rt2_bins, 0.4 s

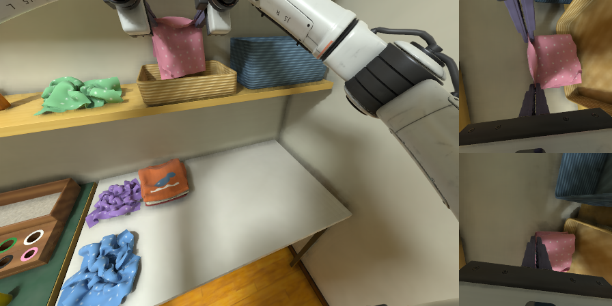R 774 -54 1383, 93 24 -27, -26 -4 -96, 4. L 755 80 1386, 97 -5 -26, -26 -3 -97, 4. Base. Head -12 40. Camera 153 -18 1377, 75 -16 -64, -21 -98 0

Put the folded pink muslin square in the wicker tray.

0 128 129 116 125 150 128 254 129 129 116 125 150 128 251 128 128 128 128 128
